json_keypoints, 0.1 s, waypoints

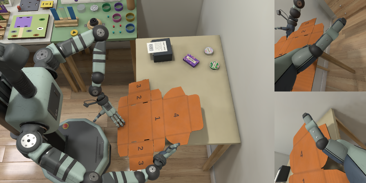R 667 -120 877, -1 100 6, 88 4 -47, 42, tips 98 35 41, 18 89 104, 3 90 105, -11 90 102. L 357 34 763, 6 -6 -100, -68 73 -8, 81, tips 103 -20 37, 23 -121 81, 4 -129 85, -15 -124 80. Base. Camera 576 -541 2155, -5 47 -88, 100 -1 -5
{"right": {"points": [668.5, -240.0, 870.0, 640.0, -121.4, 891.7, 694.2, -119.0, 862.7], "thumb": [97.7, 35.0, 40.5], "index": [17.8, 88.6, 104.4], "middle": [3.3, 89.8, 105.2], "ring": [-10.6, 90.2, 102.1]}, "left": {"points": [350.5, 41.5, 882.5, 323.4, 71.2, 758.7, 391.3, -2.5, 767.0], "thumb": [102.8, -20.5, 36.5], "index": [22.8, -120.5, 81.1], "middle": [3.9, -129.1, 85.4], "ring": [-15.3, -123.5, 79.9]}, "base": [0.0, 0.0, 0.000]}

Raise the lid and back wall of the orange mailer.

{"right": {"points": [667.7, -241.4, 870.4, 639.8, -122.7, 892.0, 693.8, -120.6, 863.2], "thumb": [97.8, 35.2, 41.0], "index": [18.1, 88.7, 104.0], "middle": [3.3, 90.4, 104.8], "ring": [-10.6, 89.9, 102.2]}, "left": {"points": [374.2, 7.8, 922.5, 349.5, 30.1, 796.8, 424.8, -35.1, 810.6], "thumb": [102.8, -20.5, 36.4], "index": [23.0, -120.4, 81.2], "middle": [3.7, -129.1, 85.4], "ring": [-15.5, -125.2, 78.0]}, "base": [0.6, 0.1, 0.000]}
